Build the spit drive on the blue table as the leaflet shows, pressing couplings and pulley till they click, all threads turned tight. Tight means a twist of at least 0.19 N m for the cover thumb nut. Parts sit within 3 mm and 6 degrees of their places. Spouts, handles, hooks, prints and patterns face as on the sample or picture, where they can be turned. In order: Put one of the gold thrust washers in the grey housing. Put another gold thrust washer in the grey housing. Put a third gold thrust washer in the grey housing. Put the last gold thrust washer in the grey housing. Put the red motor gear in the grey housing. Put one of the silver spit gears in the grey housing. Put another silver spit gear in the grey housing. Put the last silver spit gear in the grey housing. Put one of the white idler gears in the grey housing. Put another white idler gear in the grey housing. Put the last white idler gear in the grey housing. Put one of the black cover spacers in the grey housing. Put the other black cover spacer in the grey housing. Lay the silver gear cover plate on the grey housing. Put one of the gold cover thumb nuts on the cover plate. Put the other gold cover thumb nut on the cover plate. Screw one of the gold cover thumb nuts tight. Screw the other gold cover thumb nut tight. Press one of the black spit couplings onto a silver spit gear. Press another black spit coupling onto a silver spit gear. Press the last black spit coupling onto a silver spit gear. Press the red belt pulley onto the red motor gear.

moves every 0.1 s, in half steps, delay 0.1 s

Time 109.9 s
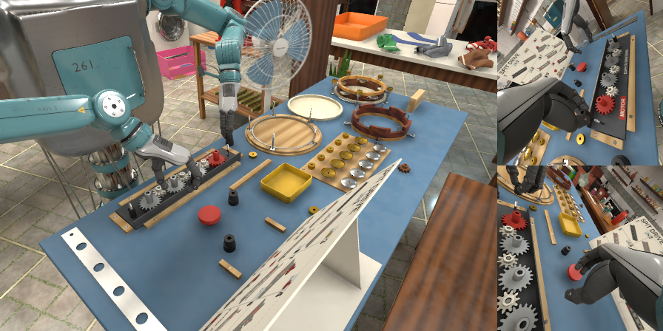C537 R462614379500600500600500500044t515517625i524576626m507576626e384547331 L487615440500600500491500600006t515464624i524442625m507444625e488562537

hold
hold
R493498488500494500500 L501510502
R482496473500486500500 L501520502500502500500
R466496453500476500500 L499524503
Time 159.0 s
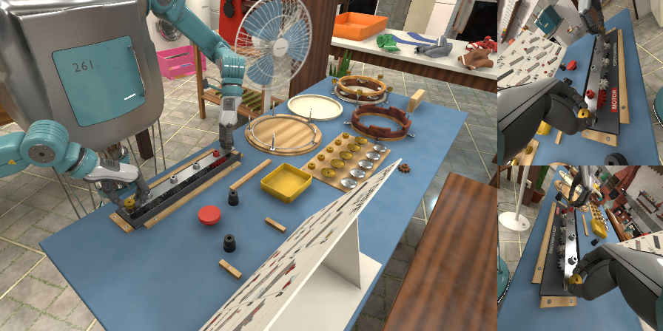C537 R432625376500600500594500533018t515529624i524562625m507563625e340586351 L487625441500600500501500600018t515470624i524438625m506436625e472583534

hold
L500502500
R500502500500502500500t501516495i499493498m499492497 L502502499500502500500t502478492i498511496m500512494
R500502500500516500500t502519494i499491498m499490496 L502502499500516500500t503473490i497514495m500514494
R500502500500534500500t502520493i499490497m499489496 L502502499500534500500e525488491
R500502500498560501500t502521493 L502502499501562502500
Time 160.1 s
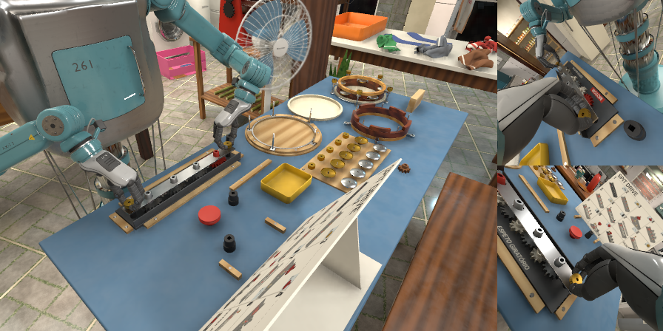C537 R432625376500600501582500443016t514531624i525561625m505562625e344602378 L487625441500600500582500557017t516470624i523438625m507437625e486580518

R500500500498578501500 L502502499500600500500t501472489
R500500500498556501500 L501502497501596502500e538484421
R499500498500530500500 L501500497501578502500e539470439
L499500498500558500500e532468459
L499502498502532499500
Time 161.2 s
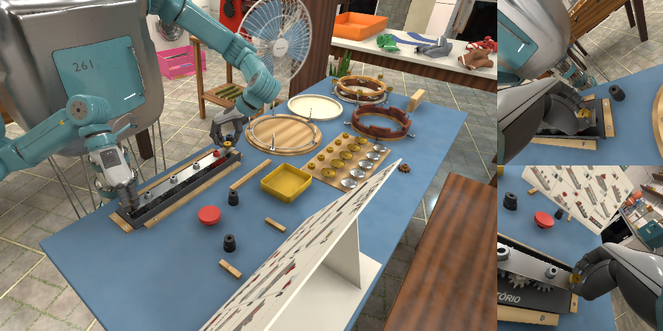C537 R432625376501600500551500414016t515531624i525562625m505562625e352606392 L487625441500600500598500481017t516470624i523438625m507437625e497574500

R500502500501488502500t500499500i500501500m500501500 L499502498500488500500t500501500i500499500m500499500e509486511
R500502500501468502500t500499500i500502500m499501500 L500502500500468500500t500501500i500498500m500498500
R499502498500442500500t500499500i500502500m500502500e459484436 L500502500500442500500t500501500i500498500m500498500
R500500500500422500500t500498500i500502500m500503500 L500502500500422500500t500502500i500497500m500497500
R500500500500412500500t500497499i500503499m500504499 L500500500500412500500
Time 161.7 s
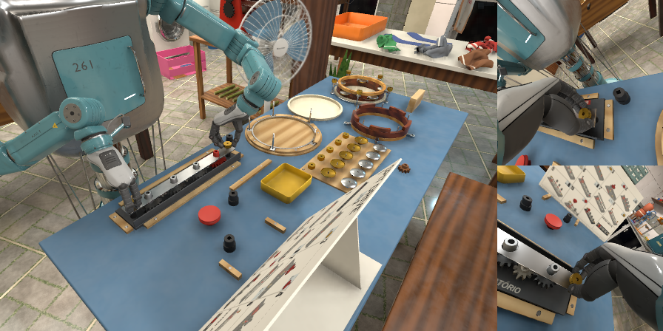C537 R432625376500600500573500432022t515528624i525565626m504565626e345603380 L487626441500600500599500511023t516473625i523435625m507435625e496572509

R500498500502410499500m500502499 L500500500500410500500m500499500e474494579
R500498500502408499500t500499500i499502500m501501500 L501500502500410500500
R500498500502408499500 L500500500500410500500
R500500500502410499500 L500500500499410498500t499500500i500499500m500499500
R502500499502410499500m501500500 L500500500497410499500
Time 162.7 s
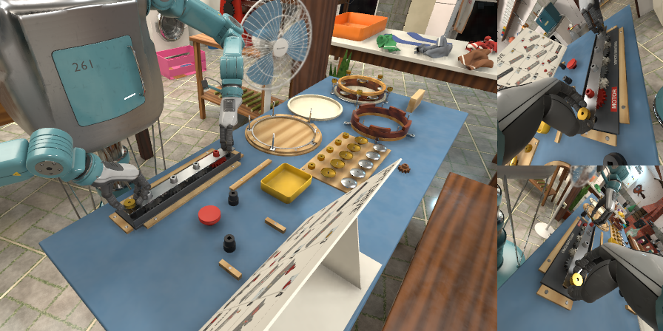C537 R432625376500600500570501572027t515526624i524568626m506567625e347581344 L487626441500600501492499600027t515474625i523433625m507432625e484569536

R501498502500408500500 L503500501499408498500
R501498502500410500500 L503500501499408498500
R500500500500410500500 L502500499500408500500
R500500500500410500500 L502500499502408499500
R500500500500412500500t500502500i500497500m500498500 L500502500502412499500t500496500i500502500m500502500
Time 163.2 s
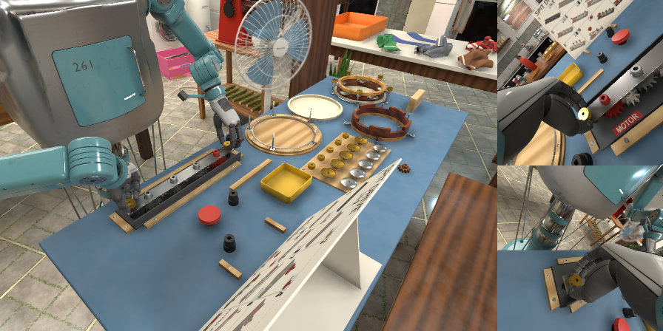C537 R432625376500600500486500599027t515526624i524568626m506567625e372578342 L487625441500600499416500555027t515474625i523433625m507432625e461595524

R500500500500426500500t500504500i500494500m500495500 L497502499503426501500t500494500i500504500m500505500e450550420
R501500502500446500500 L497500499503446501500t500499500i500504500
R503500501500472500500t500499500i500494500m500495500 L499500498502470499500i500505500m500505500
Rt500498500i500494500m501500500 L499502498502492499500t501498499i501500500m499500500
R500500500497514499500t500505499i499497499m500498499 L499502498501514502500t501486497i500504499m499504498
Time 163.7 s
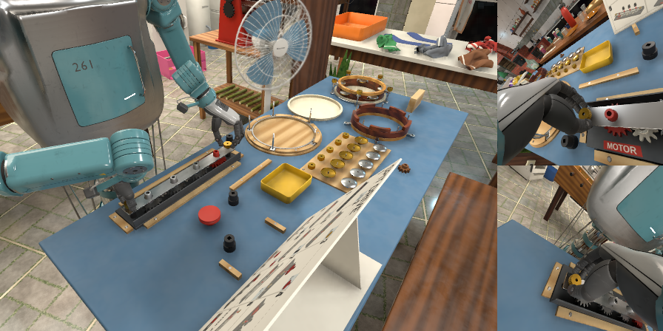C537 R432625376500600501441499581021t515526624i524562626m506563626e382576344 L487625441500600499400500508021t515473625i524437626m507436626e452602511

R500500500497534499500t501517496i498493497m500494497e472500488 L499502498501534502500t502476493i499508497m499509496
R500502500500564500500t503527491i497489495m499489495 L500502500500562500500t503470489i498513495m499513494
R500502500500588500500t503524492 L502500499500588500500
R500500500500598500500t504524492i498488496m499489496 L502500499500600500500i497513496m500513495e585414592
R500500500502600499500t504525491i498487495m500488495 L502500499500602500500i497512496
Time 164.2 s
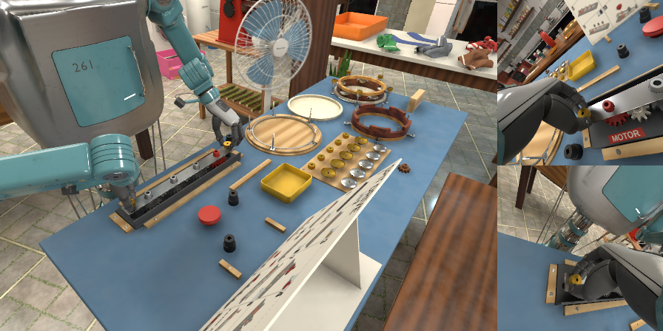C537 R432625376500600499488501599017t514529624i523561625m506562624e367578341 L487626441500600501417500556016t515469624i524438625m505438624e465591528

R500500500502602499500t504527490i498486495m500488495 L502500499498602501500
R500500500500600500500 L500500500498602501500
R500500500500598500500t505527490 L500500500498600501500
R500502500500598500500 L500500500499598503500
R500502500500596500500 L502500499501596502500
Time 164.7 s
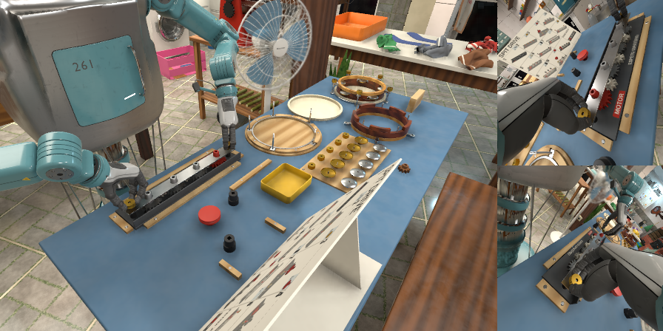C537 R432625376500600499571501571016t514530624i525560625m507561625e346580343 L487626441500600500493500600016t515469624i524438625m506437625e486567536

R498500501500596500500 L502500499500596500500e533498461
R498502501500598500500e468552562 L500500500498598501500
R498502501500600500500 L499500498498600501500
R498502501500602500500 L499500498500602500500t501472489i498513495
R498502501500602500500 L497500499500602500500
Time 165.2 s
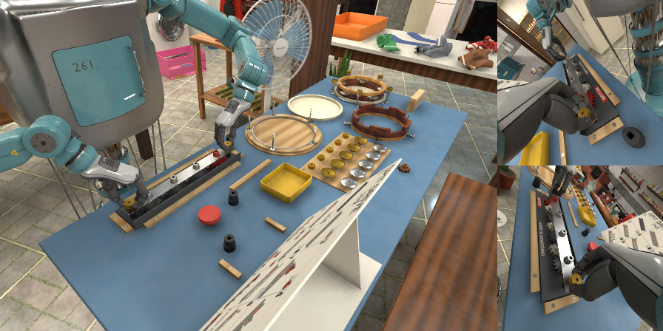C537 R432625376500600500600500491016t514530624i525560625m507562625e340593360 L488626441500600500572500569016t516469624i524437625m506438625e493570522

R498502501501602502500 L497500499503602501500
R498502501501602502500 L497500499503602501500
R498500501499586503500 L497498499502586499500
R499500503499562503500 L497498499500564500500
R499500503499536503500t506527490 L497498499502538499500
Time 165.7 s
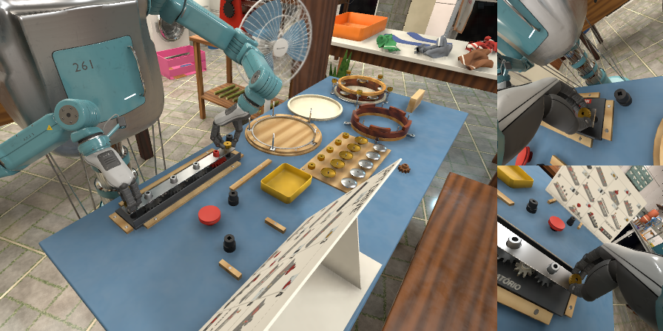C537 R432625376501600500559500419016t514530624i525561625m507562625e351605384 L488626441500600499600500493016t515469624i524438625m506437625e498573502

hold
hold
R499502503500502500500t504523492i497487495m499489495 L498500501500502500500t501476491i498511496m500511495
R498502501500500500500t502510497i499495498m500495498 Lt500490497i499505499m500505498
R498502501500486500500t500499500i500501500m500501500 L498500501500488500500t500501500i500499500m500499500
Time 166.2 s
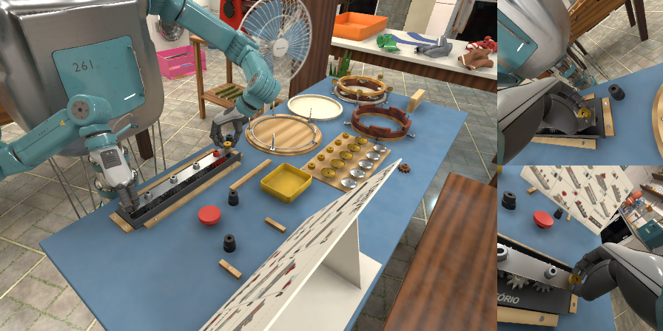C537 R432625376500600500550500413016t515530624i525561625m506562625e353605386 L488626441500600500598500481017t515469624i524438625m506437625e498573500

R498502501500468500500i500501500 L497500499500468500500t500501500
R500502500500442500500t500498500i500501500m500501500e462480437 L498500501500442500500t500501500i500498500m500498500
R501502502501422502500t500498500i500501500m500502500 L500500500500422500500t501501500i500498500m500498500
R501500502501412502500t500496500i500503500m500504500 L500500500500412500500t501502500i500496500m500497500
R500498500502410499500i500503500 L500500500500410500500i500497500
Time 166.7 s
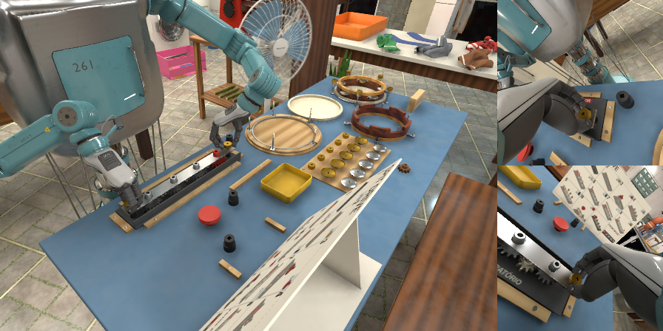C537 R432626376499600500583500445023t515527624i525564626m506565625e343599370 L487626440500600500596500526023t514473625i524435625m506435625e495572513

R499498498502410499500t500499500 L501500502500410500500t501502499i500499500
R499498498502410499500i499502500 L501500502498410501500m500499500
R500500500502410499500 L500500500498410501500t500501500
R502500499502410499500 L500500500500410500500
R501500497502410499500 L500500500500410500500t500499500i500499500
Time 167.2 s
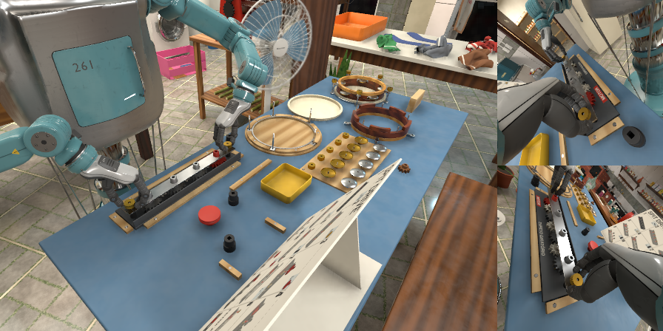C537 R432626377500600499597500523027t515525624i524568626m506568625e341584348 L487626441500600501546499589027t515475624i524433625m506433625e489567531

R501498497502410499500 L498500501498410501500t500499500
R502498499500408500500 L497500499498410501500
R502498499500408500500 L499500498500410500500
R503500501503410501500 L503500498500408500500
R502500499503410501500 L504500500499408498500
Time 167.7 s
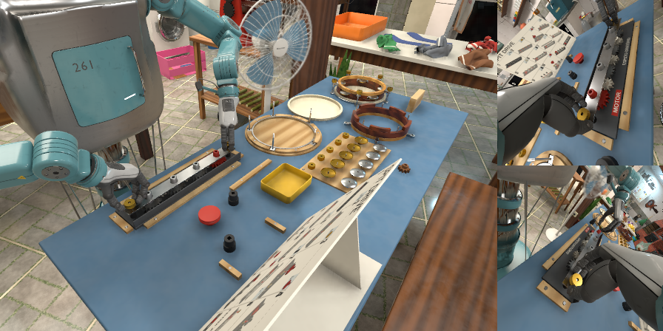C537 R432625376500600499556501583027t515525624i524568626m506568625e351578341 L487626441499600501476499597027t515474624i524432625m506432625e482571536

R500498500500410500500 L503500501499408498500
R501498502500410500500 L500500500502408499500
R501500502500410500500 L500500500502408499500
R500500500500412500500t500502500i500496500m500497500 L500502500502412499500t500498500i500502500m500503500
R500500500500426500500t500504500i500494500m500495500 L500502500503426501500t500495500i500504500m500505500
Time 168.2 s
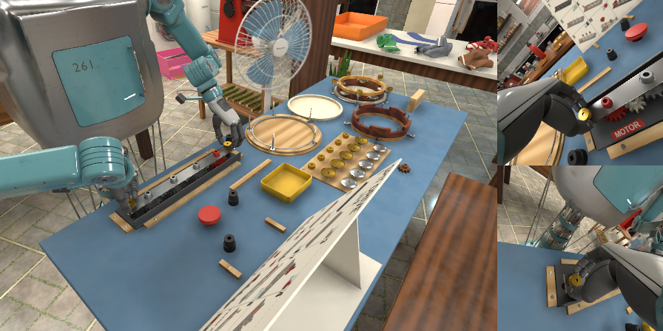C537 R432625376500600500471500596027t515525624i524568626m506568625e376576341 L487625441500600499409500541027t515474624i524432625m506433625e460597520

R500500500500446500500t500504500i500494499e547484506 L497502499503444501500
R500500500498470501500t500499500i500493499m500495500 L499502498502470499500t500501500i500504500m500505500
R500500500497492499500i500494500m500495500 L499500498502492499500i500504500m500502500
R500500500500514500500t500506499i499498499m500498499e491494492 L500500500500514500500t501493499i499501500m500502499
R502500499500536500500t501518495i498494497m500495497 L499502498501534502500t502482495i498506498m500507496
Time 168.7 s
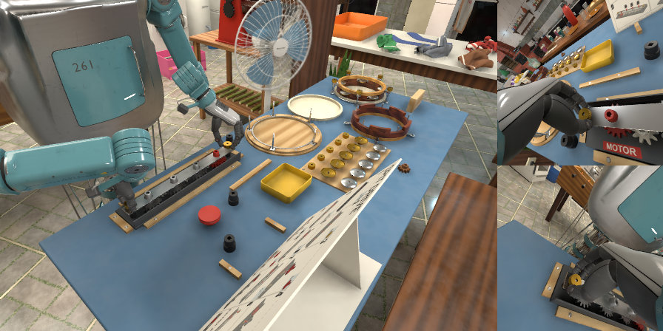C537 R432625377500600500442500581020t516526624i525560626m506562626e381573342 L487625441500600500400500509021t515473624i524437625m506437626e455601513

R502502499500564500500t502527491i497489495m499490494 L499502498500564500500t503473490i498511496m500512494e547458567
R500500500499588498500t503527490i497486495m499487494 L500500500500588500500t502480493i499509497m500509496
R500500500500598500500 L500500500500600500500t502479493i499509497m500510496
R500500500502600499500 L499500498498602501500t502477491i498510496m499511495
R500500500500602500500 L499500498499602503500t502474490i498512496m499512495
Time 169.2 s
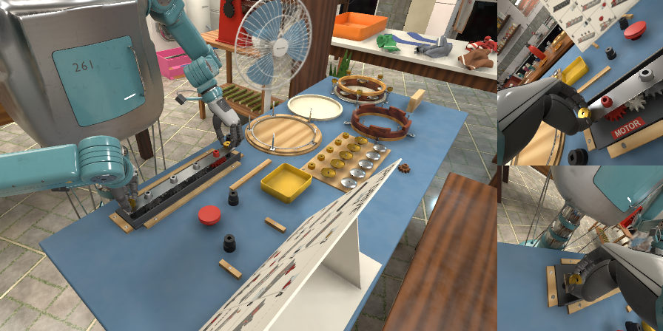C537 R432625376500600499497501600016t515529624i524560625m506561624e368575339 L487626441500600501423500563017t516470624i524437625m506438625e467589529

R500500500500602500500 L499500498499600503500i498511496
R500500500500598500500e422508512 L499500498498598501500
R500500500500596500500 L500500500498596501500
R500500500500596500500 L500500500498596501500
R500500500500596500500 L500500500500596500500
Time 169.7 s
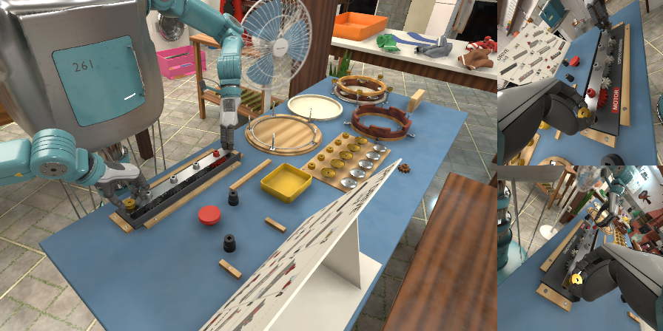C537 R432625376499600500582501558016t514530624i524561625m506561625e344578342 L487626441500600500510499599016t515469624i524437625m506438625e488565534

R500500500500598500500 L499500498501598502500
R500502500500602500500e484566573 L497500499501600502500
R499502498500602500500 L497498499501602502500
R497500499500602500500 L497498499500604500500
R498500501498602501500 L497500499500604500500
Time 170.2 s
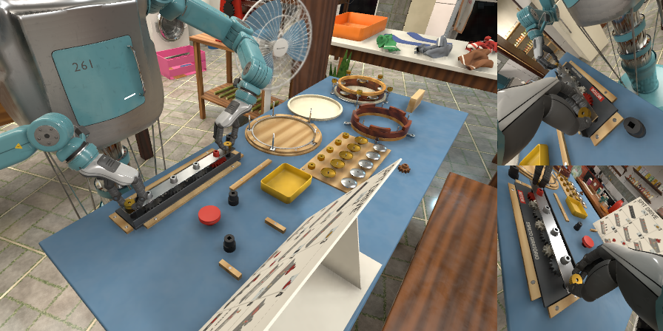C537 R432625376500600501598500482016t514530624i524561625m506562625e340590355 L488626441500600500578500562016t516469624i524437625m506438625e494568521

R498500501498602501500 L497498499500600500500
R498500501499586503500 L498498501500584500500t501475491i498512496
R498500501499564503500 L498498501502564499500
R498500501499536503500e530514529 L498498501502536499500t500477491
L498498501502514499500t500483494i498508497m500509496
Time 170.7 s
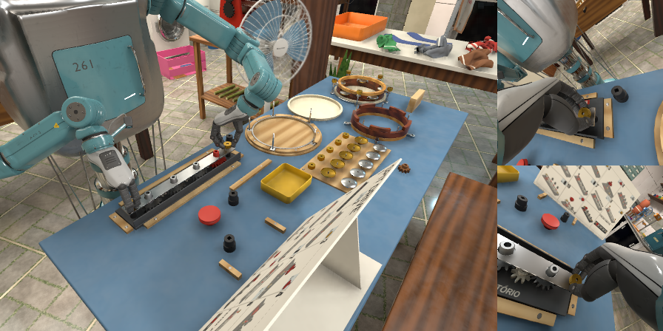C537 R432625376501600500553500415016t515530624i524561625m506562625e353604380 L488626440500600500599500484016t515469624i524437625m506438625e498572501

Lt500482494
hold
Lt501482495i499508498
R498500501500500500500t502516495i499491497m500492497 Lt500489497i499505499m500505498
R498500501500502500500t500503500i500498500m500499500 L498500501500502500500t500498500i500501500m500501500
R498502501501496502500t500499500i500501500m500501500 L498500501500498500500t500501500i500499500m500499500
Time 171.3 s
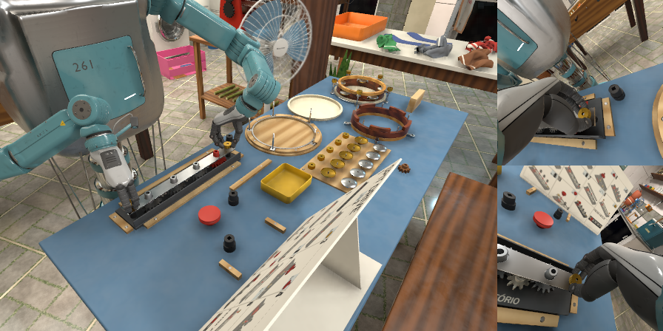C537 R432625376501600500549499413017t515529624i525561626m506562625e353604380 L487626441500600500598500481018t514470624i524437625m506437625e498572500

R498502501501480502500t500499500i499502500m500501500 L500500500500482500500t500501500i500498500m500499500
R498502501500460500500t500498499i499502499m500501499 L500500500500460500500t500501500i500498500m500498500
R498502501500436500500t500498500i499502500m500502500 L498500501500436500500t500502500i500497500m500497500
R500500500500418500500t500497500i500502500m500503500 L500500500500418500500t500502499
R500500500500410500500t500498500i500502500m500503500e455444404 L500500500498412501500i500499500
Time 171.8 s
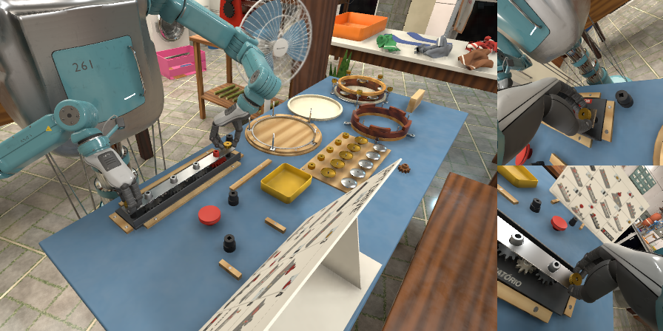C537 R432626376500600500581500442024t515526624i524565626m506565625e345599369 L487626441500600501597500524025t514474624i524433625m506434625e496571510

R500500500500408500500t500499500m500501500 L500500500498410501500i500502500
R500498500502408499500i500502500m500501500 L500500500500410500500t501501500i500501500m500499500
R500498500503410501500 L501500502500410500500i500499500
R500500500503410501500 L501500502500410500500t501500501m501499500
R502500499502410499500m501501500 L500500500500410500500
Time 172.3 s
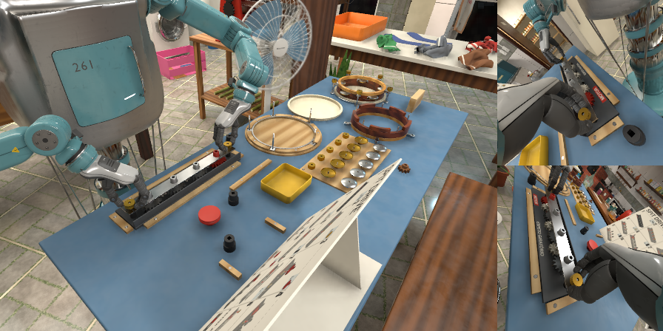C537 R432626377499600500598501520027t515525624i524568625m506567625e341582347 L487626441500600501549499587027t515475624i524433625m506433625e491566529

R501498497502410499500 L499500498498410501500
R501498497502410499500 L497500499498410501500
R502500499500410500500 L497500499500410500500
R503500501500410500500t500501501 L501500497499410498500
R503498501501408502500 L503500498499408498500
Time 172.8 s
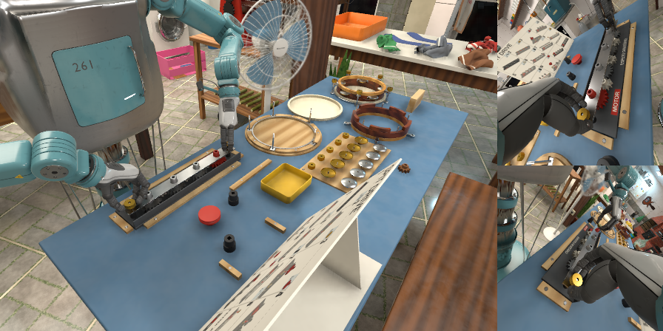C537 R432626376500600499553501585028t515525624i524568625m507568625e353574338 L487626440500600501471499596026t515474625i524433625m507432625e483570536

R500498500501408502500 L503500501499408498500
R500500500502410499500 L503500501500408500500
R500500500502410499500 L503500501502408499500
R501500502500410500500 L500500500502408499500
R501500502498416501500t500506500i500495500m500496500 L500502500502414499500t500495500i500503500m500505500
